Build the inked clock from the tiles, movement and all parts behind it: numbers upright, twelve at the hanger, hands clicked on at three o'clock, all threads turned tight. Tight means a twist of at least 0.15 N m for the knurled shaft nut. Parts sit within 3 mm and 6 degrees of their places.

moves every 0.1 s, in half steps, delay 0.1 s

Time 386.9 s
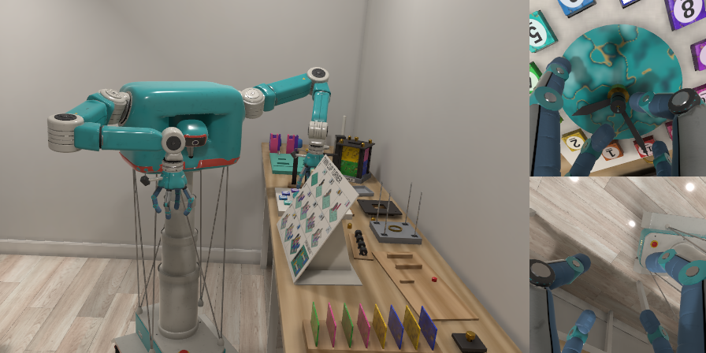C516 R438634596500600500512500599067t500460623i541500623m500540623r460500623e367575585 L556642715500600500459500591027t500525618i576500623m500485612r425500622e556549775

Lt500497498
Lt500496499
Lt500494500
Lt500494500
Lt500494500
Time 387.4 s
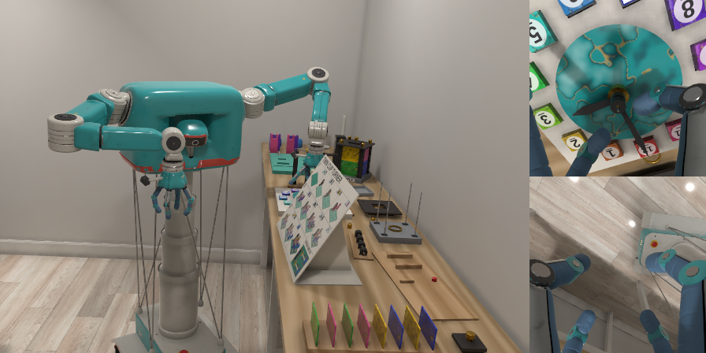C516 R438634596500600500512500599067t500460623i541500623m500540623r460500623e367575585 L556642715500600500459500591029t500524611i596500609m500482611r404500609e556549775

Lt500498499m500502499
Lt500495497i497500502m500509495r503500502
Lt500499499i501500500m500502499r499500500
Lt500495498i497500502m500507496r503500502
Lt500500502i502500499m500495503r498500499
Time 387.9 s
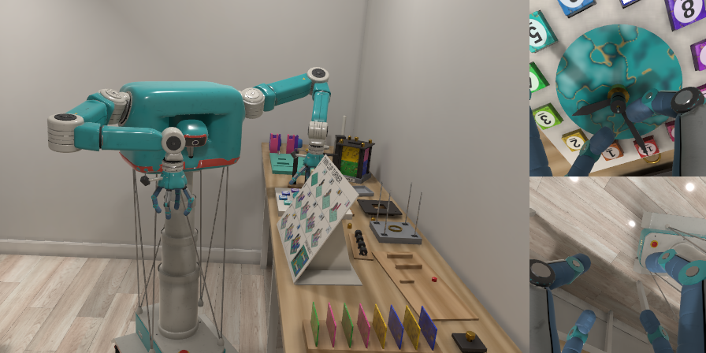C516 R438634596500600500512500599067t500460623i541500623m500540623r460500623e367575585 L555642715500600500459500591018t500518609i594500610m500487609r406500610e556549775

hold
Lm500494503
hold
hold
L503476503500498500500t500501500m500498500
